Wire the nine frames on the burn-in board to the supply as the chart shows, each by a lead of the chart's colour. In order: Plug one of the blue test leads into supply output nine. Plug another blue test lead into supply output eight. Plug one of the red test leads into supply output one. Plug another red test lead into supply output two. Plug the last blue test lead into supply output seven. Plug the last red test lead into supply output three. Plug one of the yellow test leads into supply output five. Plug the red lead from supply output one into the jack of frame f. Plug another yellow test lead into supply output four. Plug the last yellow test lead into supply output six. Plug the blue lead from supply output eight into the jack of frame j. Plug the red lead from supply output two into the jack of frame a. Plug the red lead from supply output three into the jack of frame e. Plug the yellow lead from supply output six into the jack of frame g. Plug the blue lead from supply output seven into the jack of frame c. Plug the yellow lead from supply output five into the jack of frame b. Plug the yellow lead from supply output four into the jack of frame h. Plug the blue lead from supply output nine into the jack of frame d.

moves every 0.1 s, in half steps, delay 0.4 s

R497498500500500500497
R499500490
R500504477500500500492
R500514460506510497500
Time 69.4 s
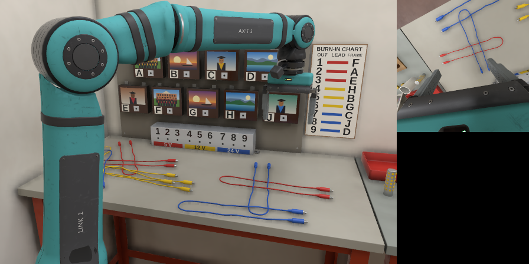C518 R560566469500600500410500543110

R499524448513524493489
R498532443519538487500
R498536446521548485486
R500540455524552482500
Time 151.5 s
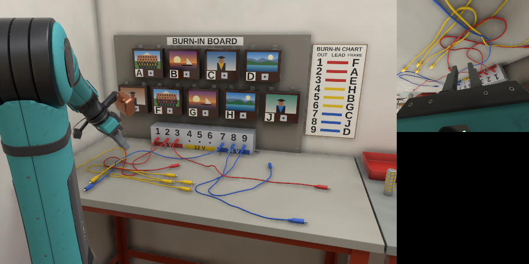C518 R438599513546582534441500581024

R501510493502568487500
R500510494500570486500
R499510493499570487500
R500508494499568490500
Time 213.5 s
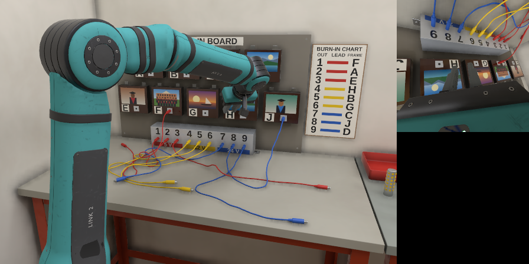C518 R523576541474566570406501465023

R347516535500490500500
R351520539
R352524544
R355528547
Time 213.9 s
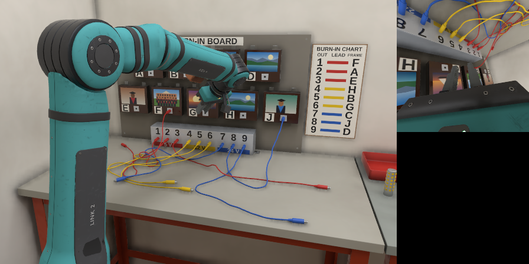C518 R498577545457570557421501439023

R357530548
R359534551
R359536554
R362540557
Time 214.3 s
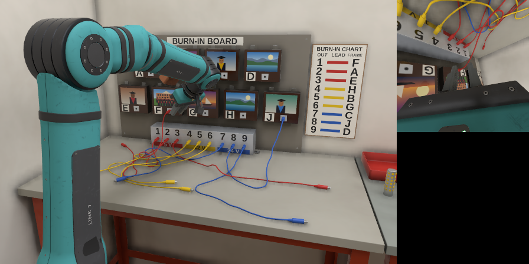C518 R475580551455570555423501436023

R365546557
R371556557
R379566554
R395570547
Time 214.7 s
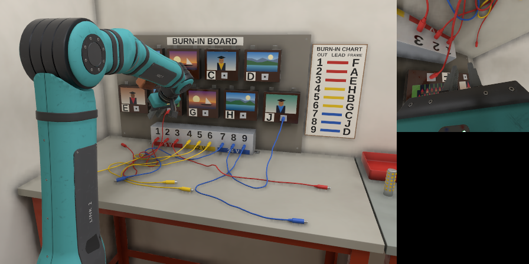C518 R453586560454570555423501436023

R420570536
R447560523
R472546511
R487530504
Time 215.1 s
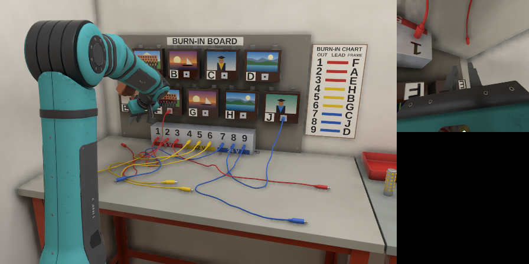C518 R433594569455570555423501436023

R494516500
R499508499
hold
hold
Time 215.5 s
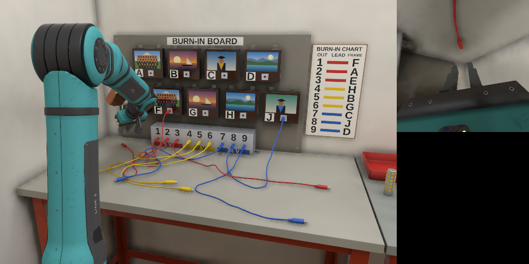C518 R422604574454570555423501436023

hold
hold
hold
hold
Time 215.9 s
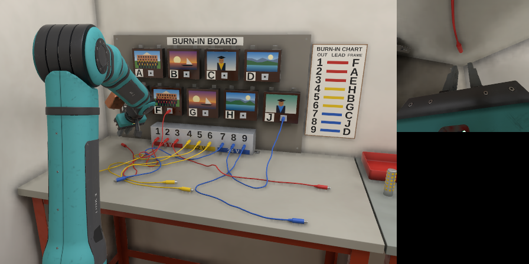C518 R421607574454570555423500436023

R504496496
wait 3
R501496499
hold
hold
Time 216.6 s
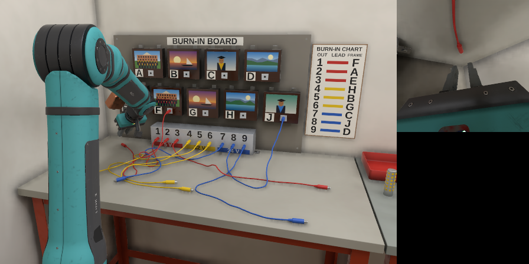C518 R422607574454570555423500436023

R500506497
R500518497
R499540496501502501500
R499554496503502503500
R499556496
R500548497
R500530497
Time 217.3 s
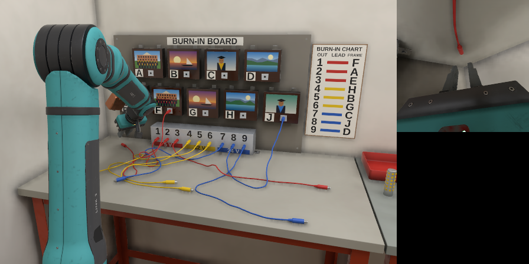C518 R422609574454570555423501436023

R501516496
hold
hold
R501498499
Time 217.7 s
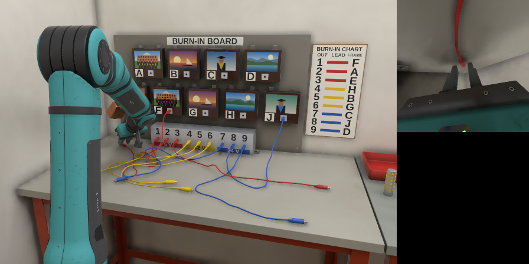C518 R421617574454569556423500436023

R501498499500500500476
hold
hold
hold
hold
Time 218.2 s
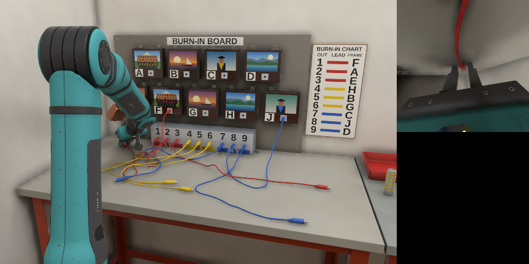C518 R421619574454568556423500437023

hold
R501482496
R503462494500502500500
R509426492500510500500
R514394486500520500500
R523370480500532500500
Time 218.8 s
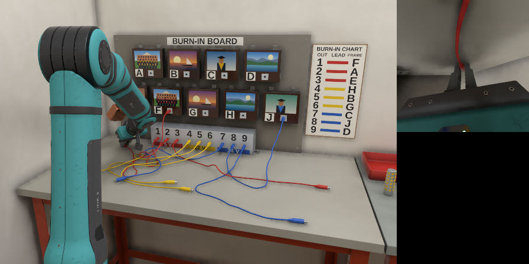C518 R422619574454568556423500437010

R527354476500544500500
R530350473500550500500
R530350473499554499500
R533350473499554499500
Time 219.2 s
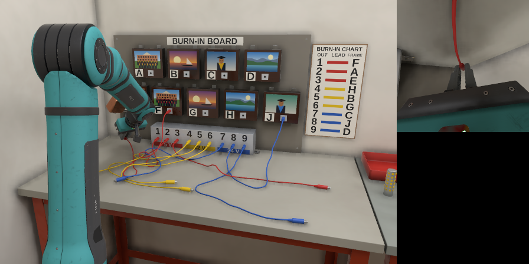C518 R423608573457569559419500441010

R537348475500554500500
R541348474503556500500
R544348474503556500500
R551350478504556499500
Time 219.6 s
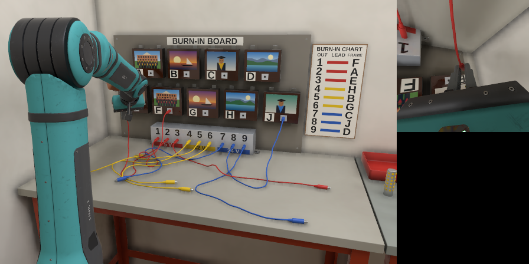C518 R427585569474569567407500464010

R557352486504556499500
R565362506504554499500
R569378528504550499500
R563416547503540500500
